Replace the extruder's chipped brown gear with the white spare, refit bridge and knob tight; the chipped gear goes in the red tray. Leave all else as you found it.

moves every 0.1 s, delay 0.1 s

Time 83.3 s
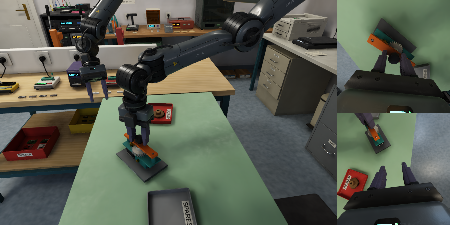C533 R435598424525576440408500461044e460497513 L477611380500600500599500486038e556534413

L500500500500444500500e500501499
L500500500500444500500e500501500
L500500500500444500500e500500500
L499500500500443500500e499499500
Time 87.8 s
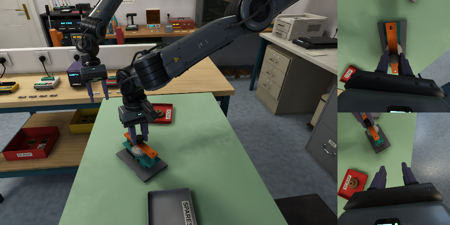C533 R435598424525576440408500461044e460497513 L477611380500600500408500462028e552520396

L500501500500553500500
L500501500500553500500e500501500
L500501500499553500500
L500501500499552500500e501501500
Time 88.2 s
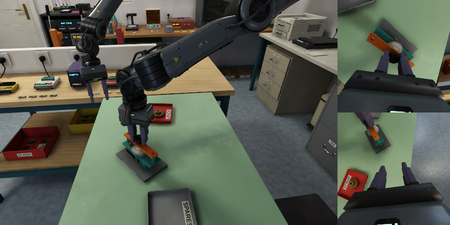C533 R435598424525576440408500461044e460497513 L477611380500600500408500540028e552520396

L500501500500552500500e502502500
L500501500500553500500e501501500
L500501500500550500500e501502500
L500501500500531500500
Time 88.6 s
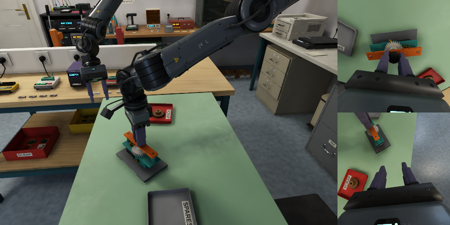C533 R435598424525576440408500461044e460497513 L477611380500600500465500594028e553520396

hold
L500501500500501500500
hold
hold
L500500500500500500500
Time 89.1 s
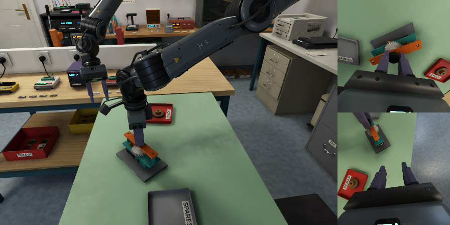C533 R435598424525576440408500461044e460497513 L477611380500600500483500598028e553520396

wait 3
L500500500500499500510
L500500500500499500509
L500500500500500500500
hold
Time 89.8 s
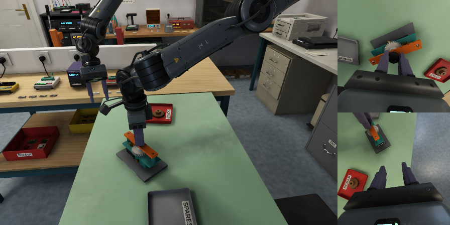C533 R435598424525576440408500461044e460497513 L477611380500600500482500598028e553520396

hold
hold
L500500500500491500500
L500500500500469500500
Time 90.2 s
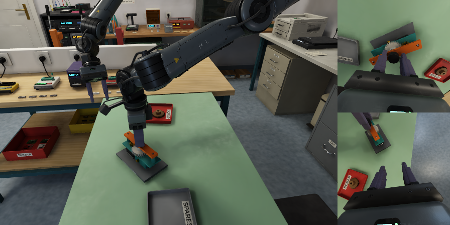C533 R435598424525576440408500461044e460497513 L477611380500600500482500598037e553520396

L500501500500451500500
L500501501500444500500
L500500500500443500500e512521505
L500500500500444500500
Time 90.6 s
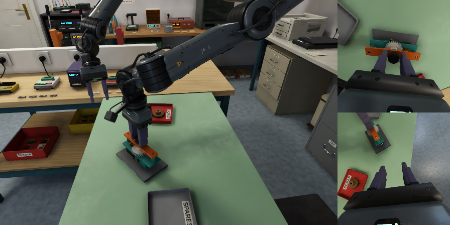C533 R435598424525576440408500461044e460497513 L477611380500600500427500569037e555525396

L501501500500444500500
L500500500500444500500
L500500500500444500500
L500500500500444500500
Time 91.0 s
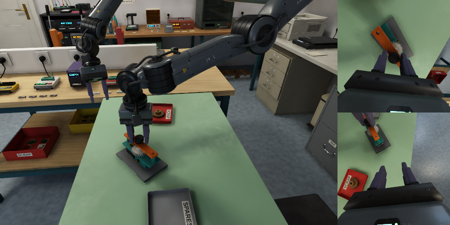C533 R435598424525576440408500461044e460497513 L477611380500600500402500479037e561535401

L500500500500444500500
L499500500499444499500
L500501500500444499500
L499500501500444500500
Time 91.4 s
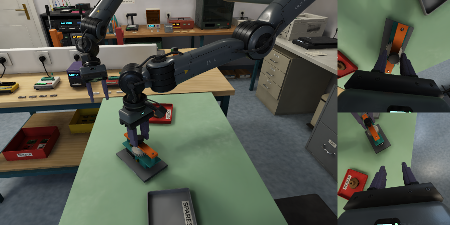C533 R435598424525576440408500461044e460497513 L477611380500600500452500412037e562538407

L500500500499444500500
L500500500499444500500
L500500500500444500500
L500500500500444500500e488490510
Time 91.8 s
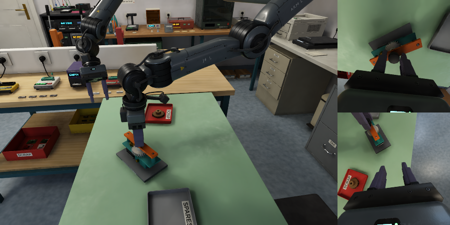C533 R435598424525576440408500461044e460497513 L477611380500600500525500403037e561538410

L500500500500444500500
L500500500500444500500e493492504
L501500499500444499500e499498500
L501500499500444499500e500500499
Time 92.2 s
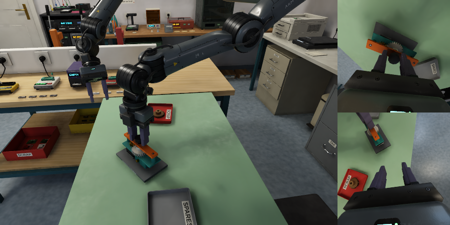C533 R435598424525576440408500461044e460497513 L477611381499600500590501456037e556534413

L500500500500444500500e500501500
L499499500499444500500e501501500
L499500500500444500500e500500500
L500500500500443500500e500499500
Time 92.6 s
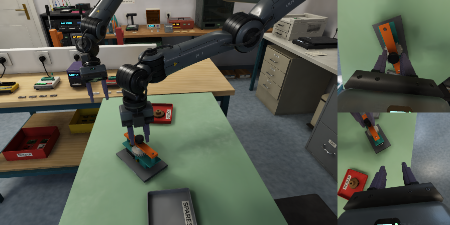C533 R435598424525576440408500461044e460497513 L477611380500600500588500548037e556534413

L500500500500443500500e500499501
L500500500500444500500e500500500
L500500500500444500500e501501500
L500500500500443500500e501501500
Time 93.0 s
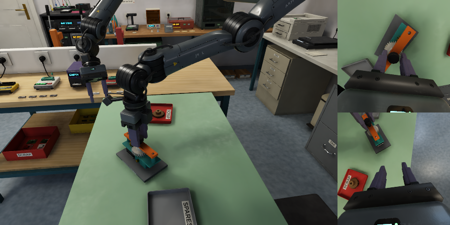C533 R435598424525576440408500461044e460497513 L477612380500600500532500595037e556534413

L500500500500452500500e501501500
L500500500500474500500
hold
hold
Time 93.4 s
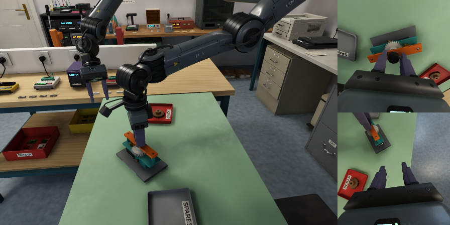C533 R435598424525576440408500461044e460497513 L477611380500600500467500595037e557534413

L500500500500500500463
hold
hold
hold
hold
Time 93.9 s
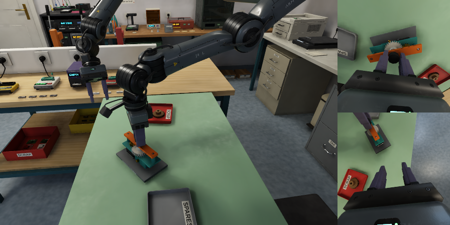C533 R435598424525576440408500461044e460497513 L477611380500600500467500594029e556534413

hold
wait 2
L500500500500523500500
L500500500500545500500
L500500500500552500500
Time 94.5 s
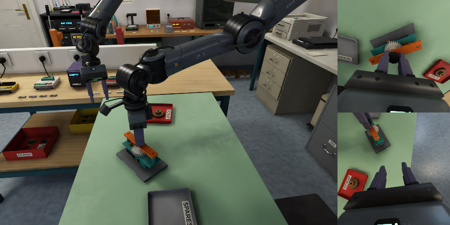C533 R435598424525576440408500461044e460497513 L477611380500600500490500599028e557535412

L500500500500553500500
L500500500500553500500
L500500501500553500500
L500500501500553500500
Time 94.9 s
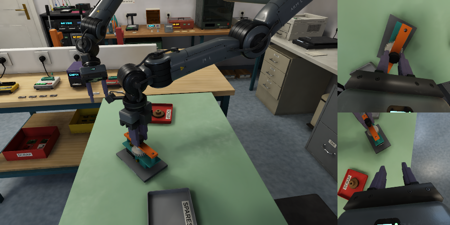C533 R435598424525576440408500461044e460497513 L477612380500600500564500577028e561538409

L500500501500552500500e503498487
L500500501500552500500
L500500501500553500500
L500500501500553500500
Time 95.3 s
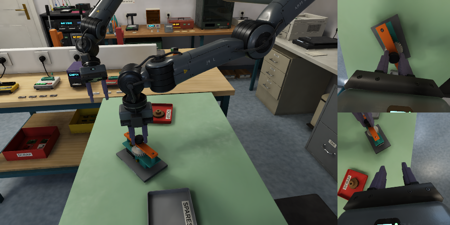C533 R435598424525576440408500461044e460497513 L477612380500600500600500497028e561536403

L500500501500553500500
L500500501500552500500
L500500501500552500500
L500500501500553500500
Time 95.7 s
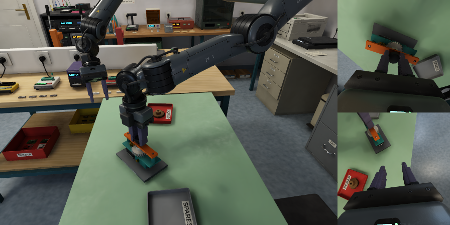C533 R435598424525576440408500461044e460497513 L477612380500600500574500433028e559532399

L501500501500553500500
L501500501500552500500
L501500501500552500500
L501500501500553500500
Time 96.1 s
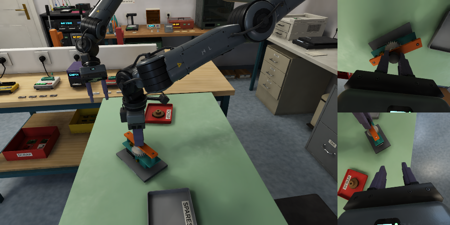C533 R435598424525576440408500461044e460497513 L477612380500600500493500400028e554523396

L501500500500553500500e494490500
L501500500500552500500e497495500
L501500500500552500500e498498501
L501500500499553500500e500501501
